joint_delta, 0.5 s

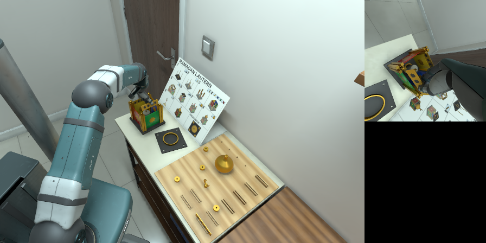R joints -98 53 66 37 -59, -20 686 181, 50 12 -86, -77 52 -38, 0, tips 15 41 125, 23 54 125, 6 55 125. Torso joints 738. Base. Camera 370 -64 943, -19 65 -73, 95 31 3

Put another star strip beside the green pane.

R500473596364507500t501511495i499493497m499494497 B500500500
